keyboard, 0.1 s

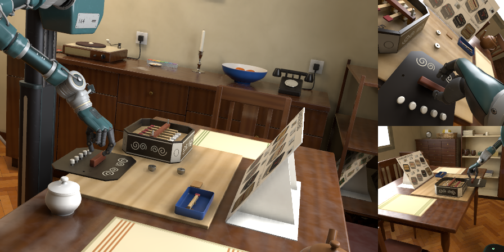R -225 497 1302, 0 100 0, 96 0 -28, 33, tips 15 23 125, 24 70 125, 7 71 125, -10 40 66, -21 39 59. Base. Camera 1321, 4 28 96, 99 -13 0

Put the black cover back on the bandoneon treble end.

> f6 w1 q1 x1
